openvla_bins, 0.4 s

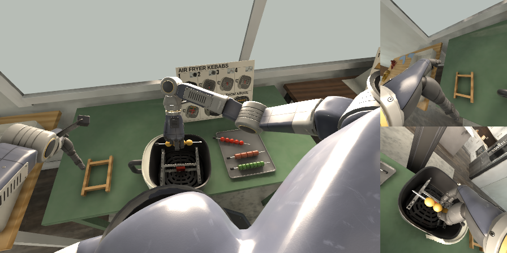R -46 68 716, -2 60 80, 8 80 -60, 14, tips 15 32 124, 24 62 125, 6 61 125, -10 43 56, -22 42 51. L -386 84 562, 0 60 80, 69 58 -44, 96, tips 17 30 115, 23 -122 116, 4 -123 122, -14 -122 116, -34 -117 93. Base. Camera 1573, 0 -60 -80

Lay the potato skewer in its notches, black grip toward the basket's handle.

129 153 160 128 124 128 0 128 128 128 128 128 128 128 128 128 128 128 128 128 128 128 128 128 128 128 128 128 255 128 128 128 128 128 128 128 128 128 128 128 128 128 128 128 128 128 128
